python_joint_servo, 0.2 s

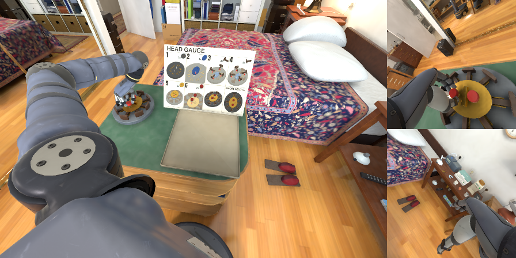R joints 113 43 -94 108 -107 103 -83, 540 -212 294, -1 0 -100, 80 -60 0, 96, tips 15 -12 123, 21 106 124, 4 106 125, -13 107 122, -28 104 102. L joints 77 81 -90 74 72 -108 146, 346 667 66, 0 0 -100, 90 -43 0, 18, tips 16 -30 124, 23 -63 125, 6 -62 125, -10 -41 63, -21 -39 57. Torso joints 599. Base. Camera 109 49 555, 49 41 -77, 64 -77 0
right.servo_j([1.978, 0.744, -1.636, 1.887, -1.861, 1.796, -1.453])
right.gripper.move(0.096)
right.move_thumb(0.015, -0.012, 0.123)
right.move_index(0.021, 0.106, 0.124)
right.move_middle(0.004, 0.106, 0.125)
right.move_ring(-0.013, 0.107, 0.122)
right.move_little(-0.028, 0.104, 0.102)
left.servo_j([1.338, 1.420, -1.575, 1.287, 1.251, -1.878, 2.542])
left.gripper.move(0.018)
left.move_thumb(0.016, -0.030, 0.124)
left.move_index(0.023, -0.063, 0.125)
left.move_middle(0.006, -0.062, 0.125)
left.move_ring(-0.010, -0.041, 0.063)
left.move_little(-0.021, -0.039, 0.057)
torso.move(0.599)
base.move(0.000, 0.000, 0.000)

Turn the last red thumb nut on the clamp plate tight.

right.servo_j([1.978, 0.742, -1.636, 1.885, -1.861, 1.796, -1.453])
left.servo_j([1.313, 1.532, -1.576, 1.521, 1.077, -1.725, 2.264])
left.gripper.move(0.003)
left.move_thumb(0.016, -0.042, 0.121)
left.move_index(0.022, -0.057, 0.124)
left.move_middle(0.006, -0.055, 0.123)
left.move_ring(-0.010, -0.041, 0.060)
left.move_little(-0.020, -0.040, 0.055)
